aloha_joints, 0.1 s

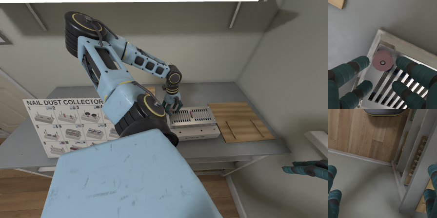R joints 108 22 -87 99 108 -97 -12, 411 -22 275, 0 0 -100, 0 100 0, 112, tips 19 -66 131, 19 66 131, -19 66 131, -19 -66 131. L joints 44 127 -72 132 103 -57 -163, 242 448 101, 2 -8 -100, 98 21 0, 32, tips 18 24 131, 19 -24 131, -19 -22 131, -19 22 131. Torso joints 701. Base. Head 72 49. Camera 76 76 578, 20 63 -75, 95 -30 0
[0.776, 2.223, -1.249, 2.310, 1.791, -0.990, -2.850, 0.29, 0.018, 0.024, 0.131, 0.019, -0.024, 0.131, -0.019, -0.022, 0.131, -0.019, 0.022, 0.131, 1.881, 0.383, -1.519, 1.724, 1.883, -1.689, -0.204, 1.00, 0.019, -0.066, 0.131, 0.019, 0.066, 0.131, -0.019, 0.066, 0.131, -0.019, -0.066, 0.131, 0.701, 0.000, 0.000, 0.000, 1.262, 0.851]

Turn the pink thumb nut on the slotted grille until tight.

[0.760, 2.225, -1.243, 2.309, 1.790, -0.964, -2.641, 0.29, 0.018, 0.024, 0.131, 0.019, -0.024, 0.131, -0.019, -0.023, 0.131, -0.019, 0.023, 0.131, 1.881, 0.383, -1.519, 1.723, 1.883, -1.689, -0.204, 1.00, 0.019, -0.066, 0.131, 0.019, 0.066, 0.131, -0.019, 0.066, 0.131, -0.019, -0.066, 0.131, 0.701, 0.000, 0.000, 0.000, 1.261, 0.851]
